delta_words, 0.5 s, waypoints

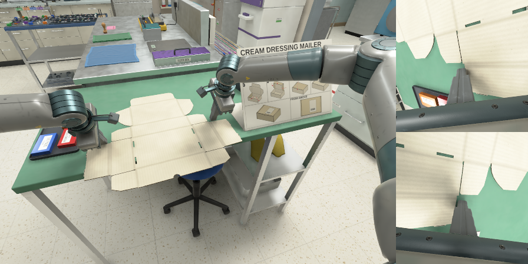R 63 473 643, -12 92 36, -29 -38 88, 0. L -336 471 497, -15 86 49, 25 51 -82, 0. Base. Camera 488, 0 65 76, 100 0 0

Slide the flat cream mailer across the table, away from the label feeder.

R right 7 down 2 near 19 cw 2 open 1 L down 3 near 2 tipnear 1 open 1 B500500500
